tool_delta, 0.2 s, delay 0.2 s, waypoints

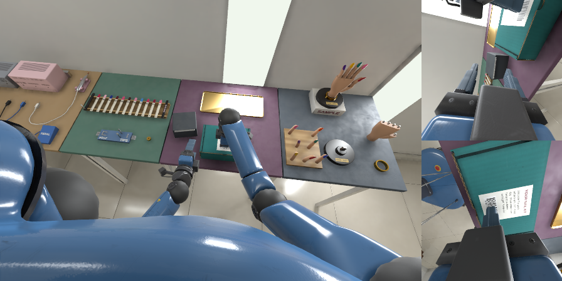R 69 786 415, 1 100 5, 11 -5 99, 0. L -78 728 365, 14 38 92, -4 93 -37, 60. Base. Camera 883, 0 87 48, 100 0 0

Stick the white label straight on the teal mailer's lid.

R500497516499500501500 L500501502501500500500 B501500500
